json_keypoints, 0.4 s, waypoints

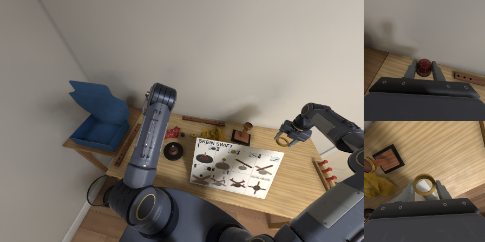R 606 -335 974, 0 0 -100, -32 -95 0, 59. L 661 461 914, 72 28 -63, 36 -93 0, 38. Base. Camera 47 30 1572, 61 25 -75, 39 -92 0
{"right": {"points": [606.5, -334.8, 1094.2, 618.7, -297.3, 974.2, 593.6, -371.8, 974.2]}, "left": {"points": [573.9, 428.0, 990.1, 670.9, 434.2, 914.0, 650.2, 488.6, 914.3]}, "base": [0.0, 0.0, 0.000]}

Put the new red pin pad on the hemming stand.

{"right": {"points": [606.4, -335.0, 1094.4, 617.1, -302.2, 974.4, 595.1, -367.5, 974.3]}, "left": {"points": [563.4, 315.6, 1015.3, 656.5, 307.5, 939.3, 656.1, 327.7, 939.4]}}
